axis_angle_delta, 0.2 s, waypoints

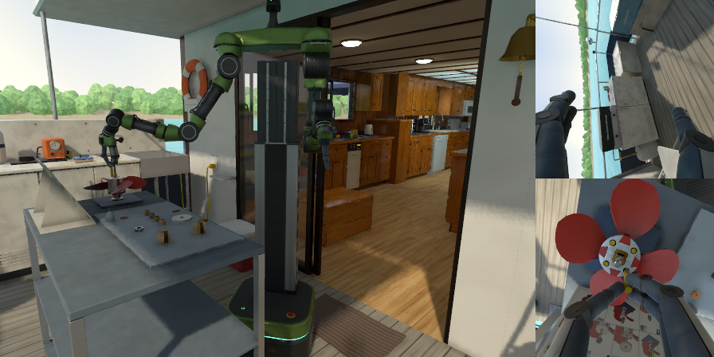R 307 -771 207, 0 2 -100, 21 98 1, 1, tips 0 -9 146, 12 9 147, -12 10 147. L 495 312 332, 91 20 -37, -36 -8 -93, 126, tips 0 75 145, 12 -74 147, -12 -74 147. Base. Camera 1697 360 456, -96 -22 -20, -23 97 0

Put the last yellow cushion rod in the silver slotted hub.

right position: 0.0 0.0 -0.2; rotation: 0.62 0.58 0.53 0.5; gripper: 0.0; thumb: 0.0 0.3 -0.1; index: 0.0 -0.2 -0.1; middle: 0.0 -0.3 -0.1
left rotation: -0.93 0.37 0.00 0.1; index: 0.0 0.0 0.0; middle: 0.0 0.0 0.0
base: 0.0 0.0 0.0
